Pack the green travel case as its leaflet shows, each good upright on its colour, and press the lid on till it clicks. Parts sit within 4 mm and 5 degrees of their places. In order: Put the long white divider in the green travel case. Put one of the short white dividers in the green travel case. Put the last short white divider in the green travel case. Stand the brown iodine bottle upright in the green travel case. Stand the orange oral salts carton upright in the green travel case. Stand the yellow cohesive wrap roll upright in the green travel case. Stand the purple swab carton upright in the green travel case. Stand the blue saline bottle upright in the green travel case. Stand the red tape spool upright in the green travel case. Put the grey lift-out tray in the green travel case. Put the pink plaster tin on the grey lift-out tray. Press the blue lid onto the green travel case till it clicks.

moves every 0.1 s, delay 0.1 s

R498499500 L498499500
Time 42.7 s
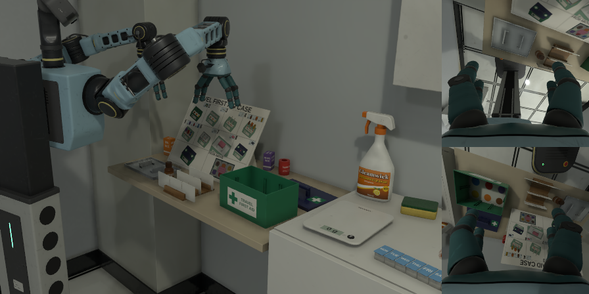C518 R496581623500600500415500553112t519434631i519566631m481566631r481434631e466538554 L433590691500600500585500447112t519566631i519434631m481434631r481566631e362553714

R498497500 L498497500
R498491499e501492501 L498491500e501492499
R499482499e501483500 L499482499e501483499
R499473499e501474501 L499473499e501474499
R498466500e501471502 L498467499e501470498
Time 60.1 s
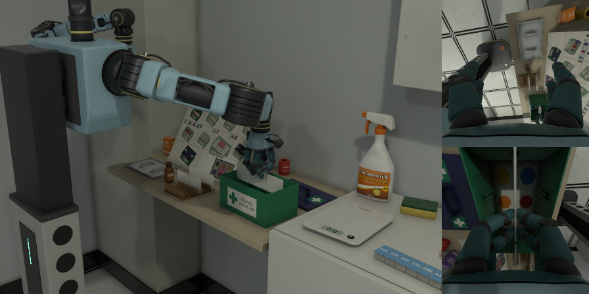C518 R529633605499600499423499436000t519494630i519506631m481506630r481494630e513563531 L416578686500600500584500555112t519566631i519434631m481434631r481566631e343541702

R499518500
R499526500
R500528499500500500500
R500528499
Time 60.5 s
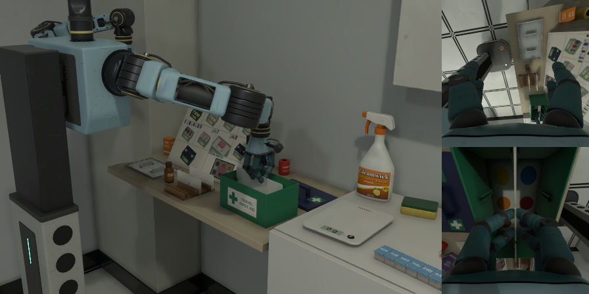C518 R529638605499600499423499436000t519494630i519506631m481506630r481494630e513565532 L416578686500600500584500555112t519566631i519434631m481434631r481566631e343541702

R499528499
R499527499500501500500t500526483i500460463r500538468
R499525499
R499517499
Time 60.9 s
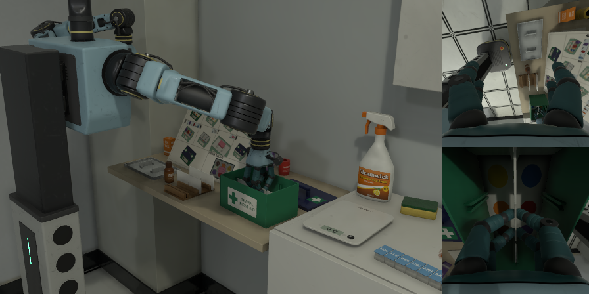C518 R530648605499600499423498436000t519494630i519506631m481506630r481494630e513568534 L416578686500600500584500555112t519566631i519434631m481434631r481566631e343541702

hold
hold
hold
hold
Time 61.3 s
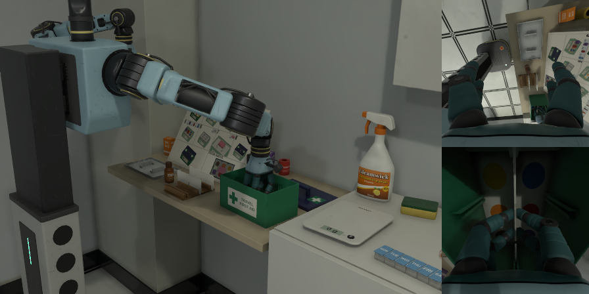C518 R529652604499600499423498436000t519494630i519506630m481506630r481494630e512570536 L416578686500600500584500555112t519566631i519434631m481434631r481566631e343541702

hold
hold
hold
R498499500
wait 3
Rt500520488i500467474m500469477r500531478
Rt500507496i500487493m500488494r500512494
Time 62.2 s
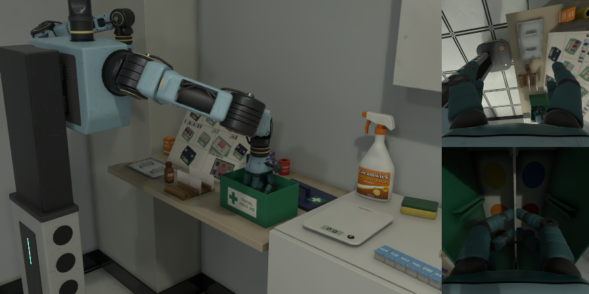C518 R529652605499600499423498436000t519494630i519506631m481506630r481494630e512570535 L416578686500600500584500555112t519566631i519434631m481434631r481566631e343541702

Rt500499500i500501500m500501500r500499500
Rt500497500i500503500m500503500r500497500
Rt500496500i500505500m500505500r500495500
Rt500494500i500507500m500506500r500494500
hold
Rt500497501i500504500
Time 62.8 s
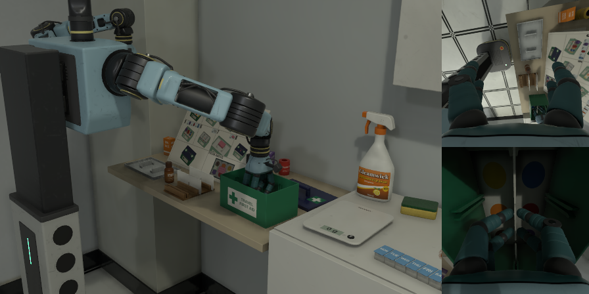C518 R529652605499600499423498436005t519489630i519511631m481511630r481489630e512570535 L416578686500600500584500555112t519566631i519434631m481434631r481566631e343541702

R500497499
R500486499
R500473499
R499460500
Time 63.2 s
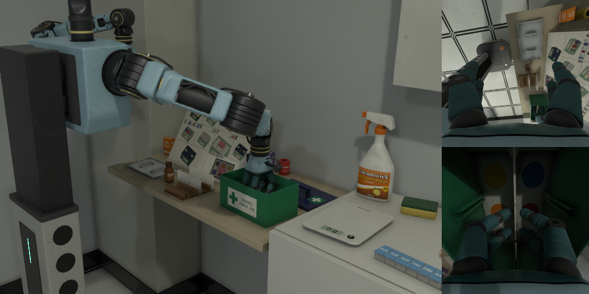C518 R529651605499600499423498436012t519486631i519515631m481514631r481486631e512570535 L416578686500600500584500555112t519566631i519434631m481434631r481566631e343541702

R499453499t500499500
R500445500
R499443501
R489454511
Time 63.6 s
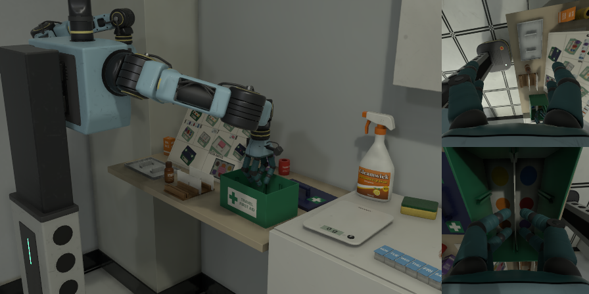C518 R529636605499600499423499436013t519485631i519515631m481514631r481486631e513565532 L416578686500600500584500555112t519566631i519434631m481434631r481566631e343541702

R476472525500499500500
R461494540500498500500e508507533
R452510550500498500500t500499500i500501500m500501500r500499500e508513546
R447519556500498500500e506516555
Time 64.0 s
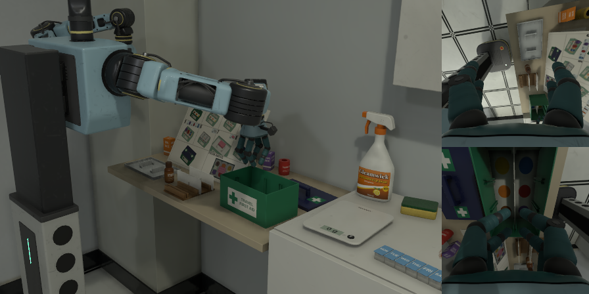C518 R523625611500600499423499436013t519485631i519515631m481514631r481486631e514563536 L416578685500600500584500555112t519566631i519434631m481434631r481566631e343541702

R445522557e501520559
R444522557501499500500
R444522556501499500500
R445522556501498500500
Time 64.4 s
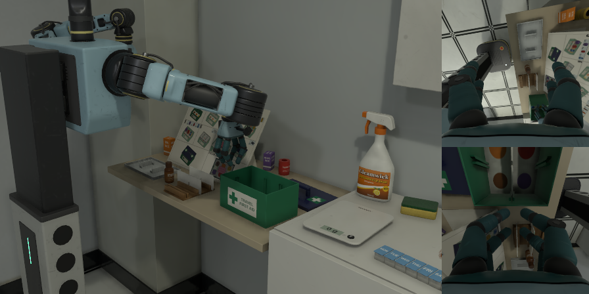C518 R505632630500600499424499435015t519484631i519516631m481515631r481485631e515569555 L416578686500600500584500555112t519566631i519434631m481434631r481566631e343541702

R447521554
R455518546
R465514536502499500500
R479508521
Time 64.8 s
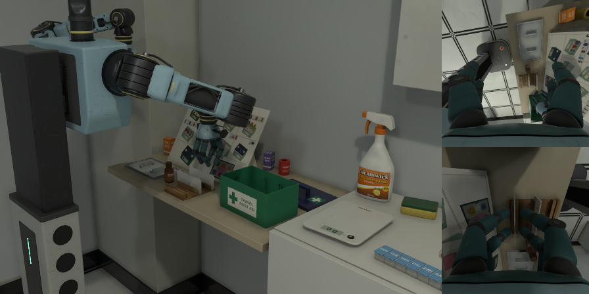C518 R488639648500600498426499433015t519484631i519516631m481515631r481485631e509576576 L415578686500600500584500555112t519566631i519434631m481434631r481566631e343541702

hold
R498501501
hold
hold
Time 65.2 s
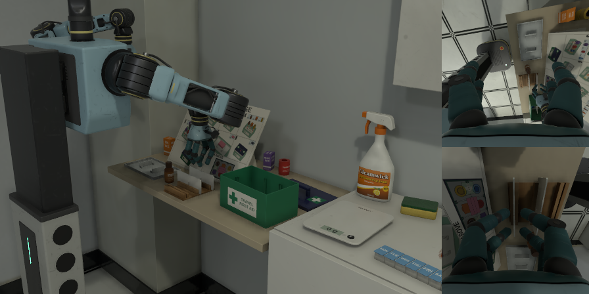C518 R482641654500600500426499433015t519484631i519516631m481515631r481485631e505577581 L415578686500600500584500555112t519566631i519434631m481434631r481566631e343541702

hold
hold
hold
R501500498
hold
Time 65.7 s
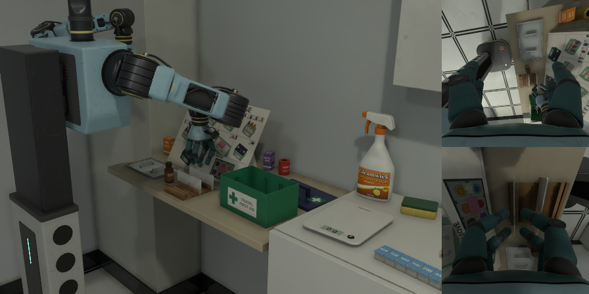C518 R482641654500600500426500433015t519484631i519516631m481515631r481485631e506577581 L415578686500600500584500555112t519566631i519434631m481434631r481566631e343541702

hold
hold
hold
R500509499
R500519499500501499500
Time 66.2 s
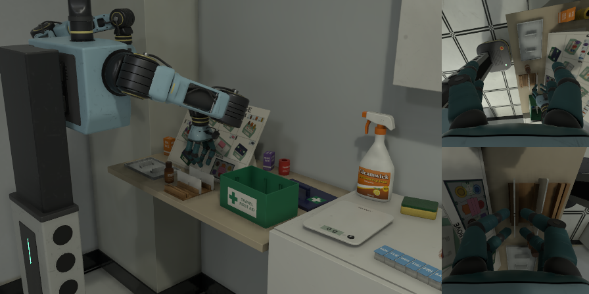C518 R483642654500600500426500433015t519484631i519516631m481515631r481485631e506577581 L415578686500600500584500555112t519566631i519434631m481434631r481566631e343541702

R500527499
R500526499
R500518499
R500509498
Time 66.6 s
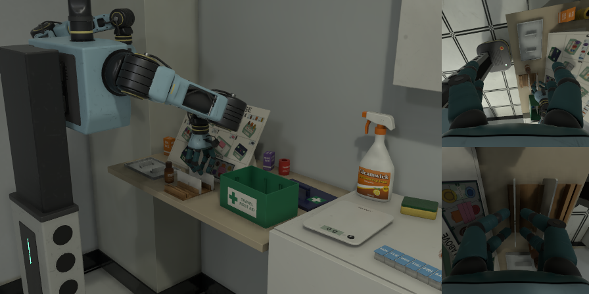C518 R483650654500600499426500433015t519484631i519516631m481515631r481485631e504580582 L415578686500600500584500555112t519566631i519434631m481434631r481566631e343541702

hold
Rt500505500i500495500m500496500r500504500
hold
Rt500505500m500496500
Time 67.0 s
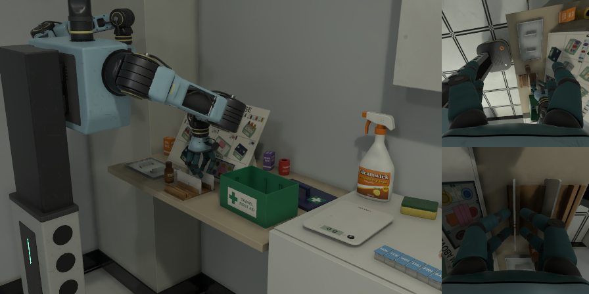C518 R483651654500600500426500433011t519486631i519514631m481514631r481486631e503581582 L415578686500600500584500555112t519566631i519434631m481434631r481566631e343541702

Rt500505500i500495500m500496500r500504500
Rt500505500i500495500m500496500r500504500
Rt500505500i500495500m500496500r500504500
Rt500503500i500495500m500496500r500504500
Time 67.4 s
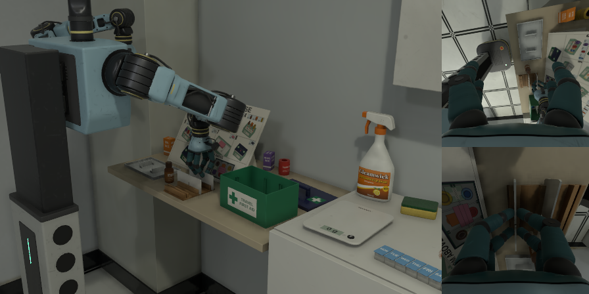C518 R483651654500600500426500433001t519492631i519509631m481509631r481491631e503581582 L415578686500600500584500555112t519566631i519434631m481434631r481566631e343541702

Rt500500499i500500499m500498500r500504500
Rt500507497i500491496m500493497r500507497
Rt500519490i500474485m500476486r500523486
Rt500528482i500462470m500463471r500536471
Rt500530479i500459464m500460465r500539466
Rm500461466r500538467
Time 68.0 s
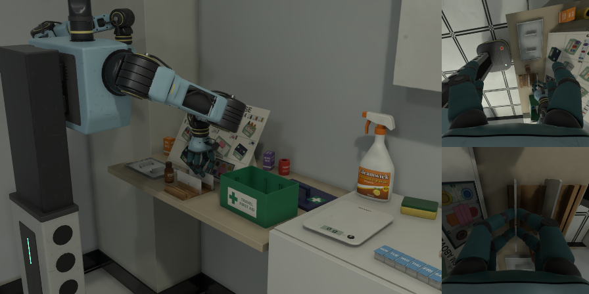C518 R483651654500600500426500433000t519495630i519506631m481506630r481495630e503581582 L415578686500600500584500555112t519566631i519434631m481434631r481566631e343541702

Rt500528480i500460465r500537468
R499492499
R499480499
R500466499
R500457498500502500500
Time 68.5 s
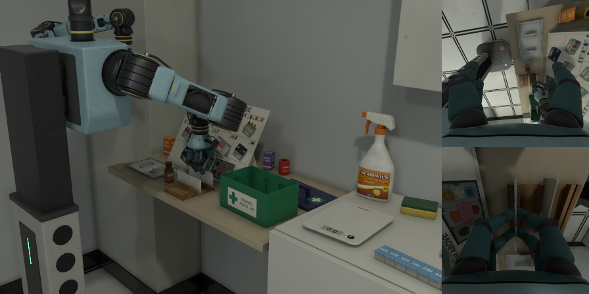C518 R483648654501600500426500433000t519495630i519506631m481506630r481495630e504580582 L415578686500600500584500555112t519566631i519434631m481434631r481566631e343541702

R502455495500509501500
R504458490500522501500
R514463479500535501500
R529468465500545501500
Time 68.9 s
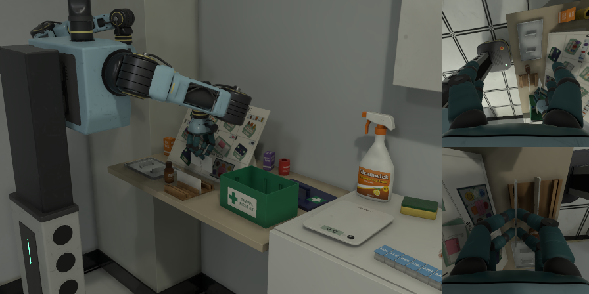C518 R483633652500600501417500444000t519495630i519506631m481506630r481495630e507575580 L415578686500600500584500555112t519566631i519434631m481434631r481566631e343541702

R543471453500549501500
R551473446499550500500
R553474444499550500500
R552474444499551500500
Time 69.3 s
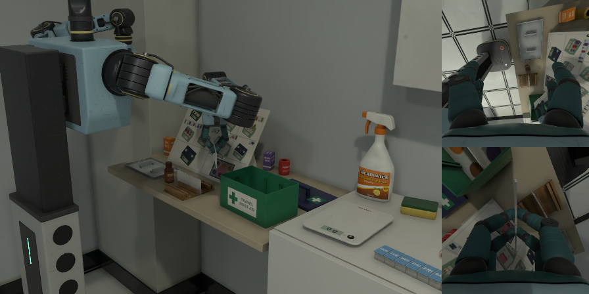C518 R497623638500600501400500497000t519495630i519506631m481506630r481495630e513572565 L416578686500600500584500555112t519566631i519434631m481434631r481566631e343541702

R551475445499551501500
R550476445499552501500e500481446
R545485449499548501500e497482453
R538500457499541500500
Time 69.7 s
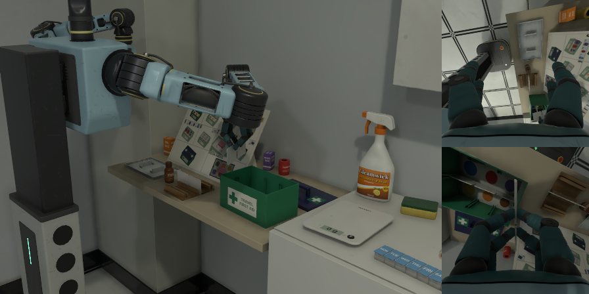C518 R515615620500600501415499553000t519495630i519506631m481506630r481495630e515567545 L416578686500600500584500555112t519566631i519434631m481434631r481566631e343541702

R526516470499529500500
R514528484
R506528493
R501519498
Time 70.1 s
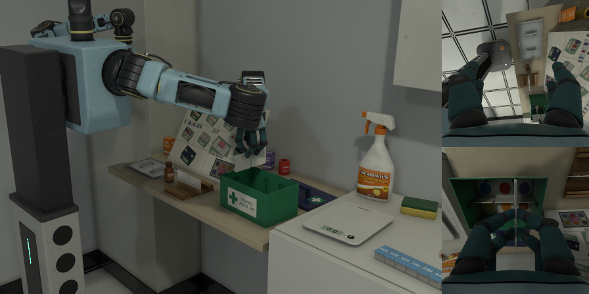C518 R523620611500600501436499577000t519495630i519506631m481506630r481495630e514565535 L416578686500600500584500555112t519566631i519434631m481434631r481566631e343541702

hold
hold
hold
hold
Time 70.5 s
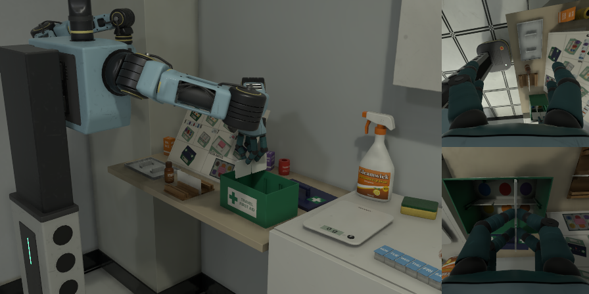C518 R524624610500600500436500577000t519495630i519506631m481506630r481495630e513566534 L416578686500600500584500555112t519566631i519434631m481434631r481566631e343541702

hold
hold
R499499500
Rt500527481i500459464
R498499500
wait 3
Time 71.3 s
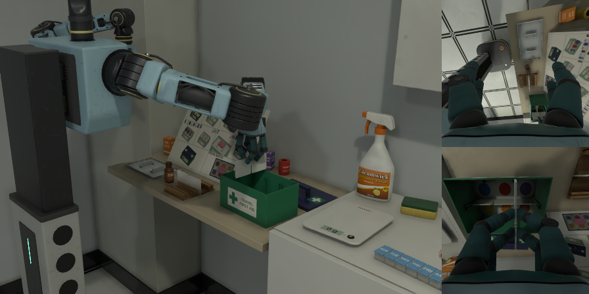C518 R523624611500600500436500577000t519495630i519506631m481506630r481495630e513566535 L416578686500600500584500555112t519566631i519434631m481434631r481566631e343541702

R501502500
R502504500501499501500
R501509500
R500512499
R499515499
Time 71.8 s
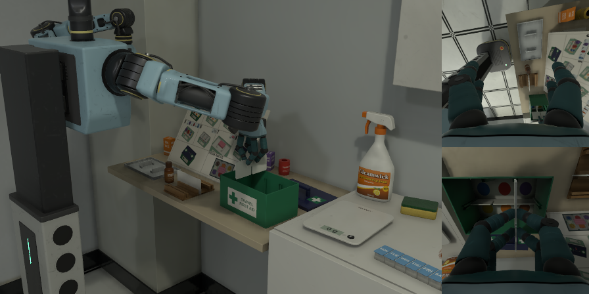C518 R524625611499600501436499577000t519495630i519506631m481506630r481495630e513566535 L416578686500600500584500555112t519566631i519434631m481434631r481566631e343541702

R499515499
R499515499
R500514499
R500510499
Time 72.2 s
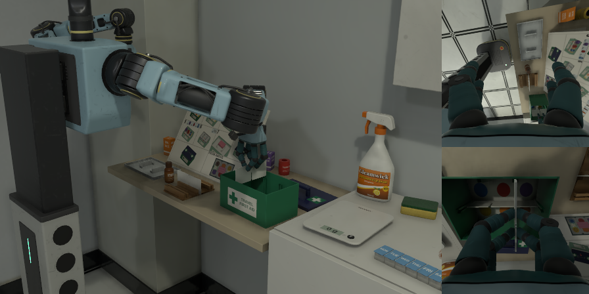C518 R524630611499600501436498576000t519495630i519506631m481506630r481495630e513568535 L416578686500600500584500555112t519566631i519434631m481434631r481566631e343541702

hold
hold
hold
hold
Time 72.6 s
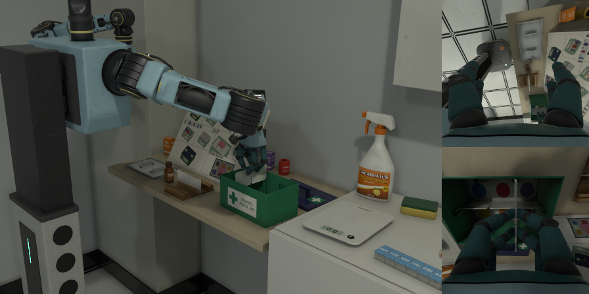C518 R524633611499600501436498577000t519495630i519506631m481506630r481495630e513569535 L416578686500600500584500555112t519566631i519434631m481434631r481566631e343541702

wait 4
R499509498
R499518498t500527483m500461466
R499526499
R500528499500500499500
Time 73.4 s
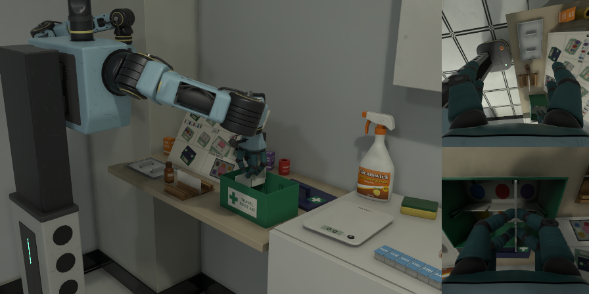C518 R524637611499600501436498577000t519495630i519506631m481506630r481495630e512570535 L416578686500600500584500555112t519566631i519434631m481434631r481566631e343541702

R499529499
R500529499
R499528499
R499525499
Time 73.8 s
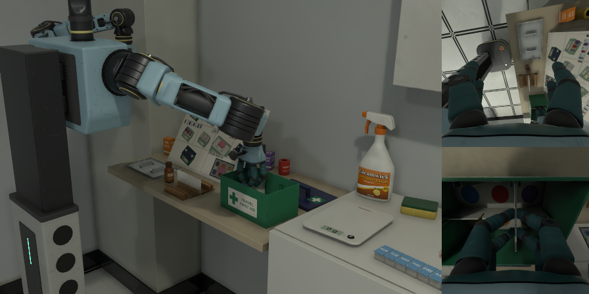C518 R524647611499600501436499577000t519495630i519506631m481506630r481495630e512573536 L416578686500600500584500555112t519566631i519434631m481434631r481566631e343541702

R499517499
hold
hold
R499500499
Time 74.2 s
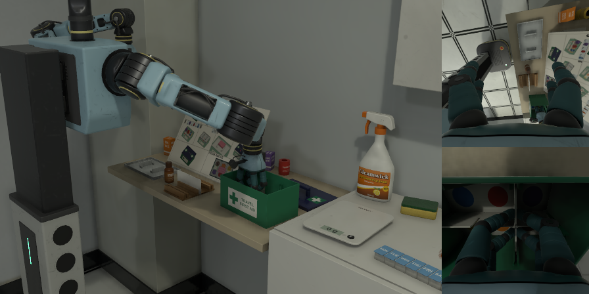C518 R524652611499600501436499577000t519495630i519506631m481506630r481495630e511575538 L416578686500600500584500555112t519566631i519434631m481434631r481566631e343541702

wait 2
Rt500515492i500476485m500477486r500522487
Rt500499500i500499500m500499500r500500499
Rt500498500i500502500m500502500r500498500
Rt500496500i500504500m500504500r500496500
Rt500494500i500506500m500507500r500494500
Rt500493500i500507500m500508500r500492501
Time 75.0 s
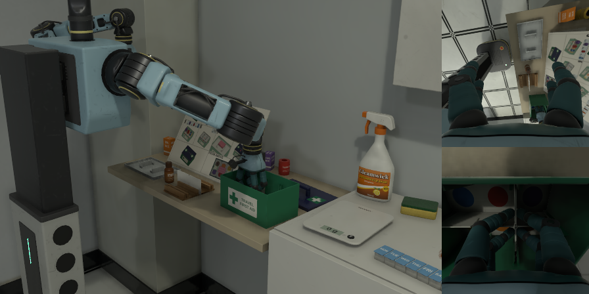C518 R524652611499600501436499577001t519492631i519509631m481509631r481492630e511575538 L416578686500600500584500555112t519566631i519434631m481434631r481566631e343541702

Ri500505500m500504500r500495501
Rt500498500i500502500
R499493499
R499481499
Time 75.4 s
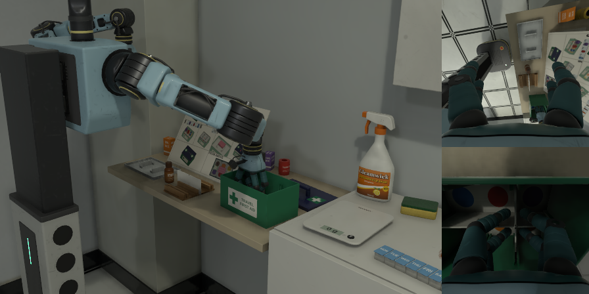C518 R524652611500600501436499577013t519485631i519515631m481515631r481485631e511576538 L416578686500600500584500555112t519566631i519434631m481434631r481566631e343541702

R499469500
R500460500
R499455500500497500500
R497453501499491500500
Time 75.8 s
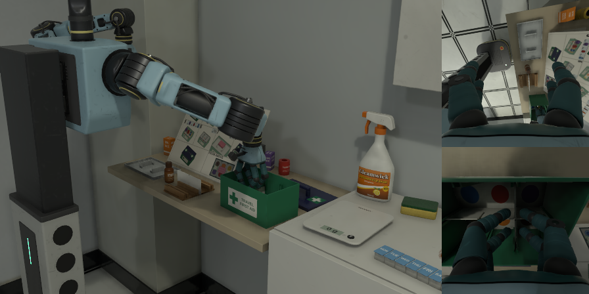C518 R524644611500600501436499577013t519486631i519515631m481515631r481485631e512573536 L416578686500600500584500555112t519566631i519434631m481434631r481566631e343541702

R488460507499480500500
R473473518499468500500e506494516
R456487529500459500500
R445498537500454500500
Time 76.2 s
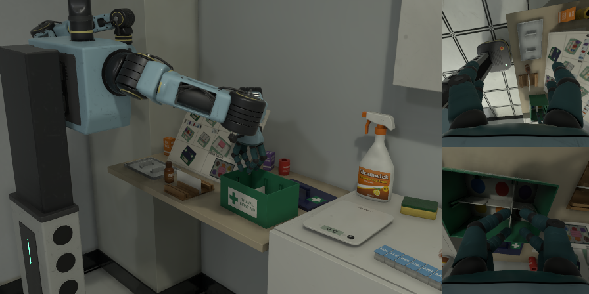C518 R521630613500600501422499563013t519486631i519515631m481515631r481485631e513569536 L416578686500600500584500555112t519566631i519434631m481434631r481566631e343541702

R439504541500453500500t500499500i500501500m500501500r500499500
R438507542500453500500
R437508542500453500500
R437508542500453500500
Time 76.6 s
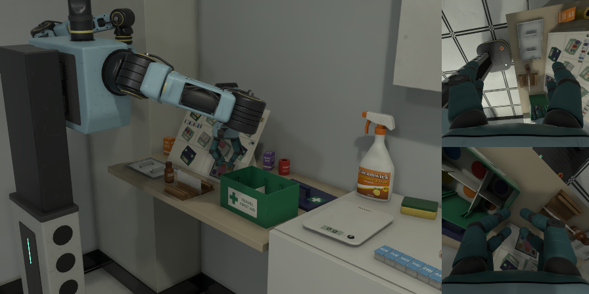C518 R502631626500600500401500514014t519485631i519515631m481515631r481485631e514573550 L416578686500600500584500555112t519566631i519434631m481434631r481566631e343541702

R439510540500454500500
R444514537500454500500
R454519529501459500500
R468523519501467500500
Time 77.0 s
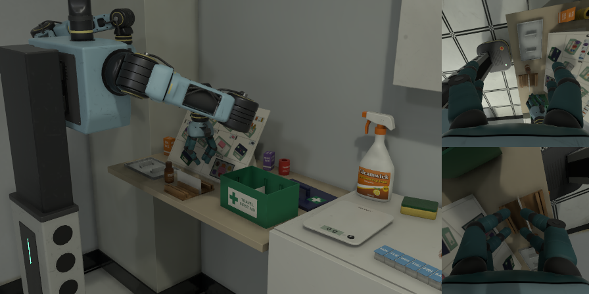C518 R481634640500600499408500461015t519485631i519515631m481515631r481484631e510577569 L415578686500600500584500555112t519566631i519434631m481434631r481566631e343540702

R482521509501478500500
R492513502501488501500
hold
R500501499
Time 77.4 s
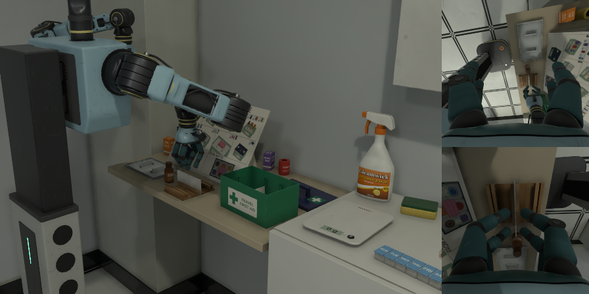C518 R472641645500600499425500434015t519485631i519515631m481515631r481484631e506580577 L415578686500600500584500555112t519566631i519434631m481434631r481566631e343541702

hold
hold
R500510499500501499500
R500519498
